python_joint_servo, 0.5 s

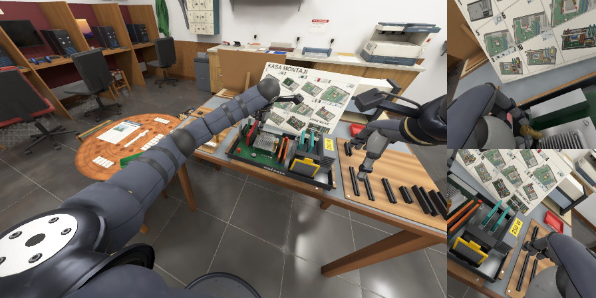R joints 105 47 -80 119 -106 92 -109, 499 -151 996, 0 0 -100, 100 0 0, 96, tips 15 -12 123, 21 106 124, 4 106 125, -13 107 122, -28 104 102. L joints 73 17 -53 75 31 -94 54, 696 128 890, 1 0 -100, -96 -28 -1, 2, tips 12 -33 125, 18 -58 126, 7 -44 70, -10 -41 62, -22 -40 56. Torso joints 546. Base. Camera 125 36 1263, 66 32 -68, 44 -90 0
right.servo_j([1.840, 0.816, -1.393, 2.075, -1.843, 1.606, -1.910])
right.gripper.move(0.096)
right.move_thumb(0.015, -0.012, 0.123)
right.move_index(0.021, 0.106, 0.124)
right.move_middle(0.004, 0.106, 0.125)
right.move_ring(-0.013, 0.107, 0.122)
right.move_little(-0.028, 0.104, 0.102)
left.servo_j([1.270, 0.299, -0.917, 1.305, 0.537, -1.647, 0.935])
left.gripper.move(0.002)
left.move_thumb(0.012, -0.033, 0.125)
left.move_index(0.018, -0.058, 0.126)
left.move_middle(0.007, -0.044, 0.070)
left.move_ring(-0.010, -0.041, 0.062)
left.move_little(-0.022, -0.040, 0.056)
torso.move(0.546)
base.move(0.000, 0.000, 0.000)

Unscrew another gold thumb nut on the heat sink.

left.gripper.move(0.010)
left.move_thumb(0.014, -0.029, 0.125)
left.move_index(0.017, -0.064, 0.126)
left.move_little(-0.021, -0.040, 0.055)
